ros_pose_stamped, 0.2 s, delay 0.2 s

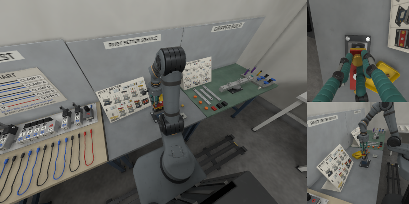R 489 -86 197, 0 0 -100, 71 71 0, 25. Camera 11 139 823, 60 -26 -75, -40 -92 0
pose: {position: {x: 0.4886, y: -0.0855, z: 0.1969}, orientation: {x: 0.382, y: 0.924, z: -0.001, w: 0.002}}
gripper: {position: 0.0251}

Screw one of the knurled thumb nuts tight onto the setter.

pose: {position: {x: 0.4882, y: -0.0864, z: 0.1949}, orientation: {x: 0.768, y: 0.641, z: 0.002, w: 0.001}}
gripper: {position: 0.0172}
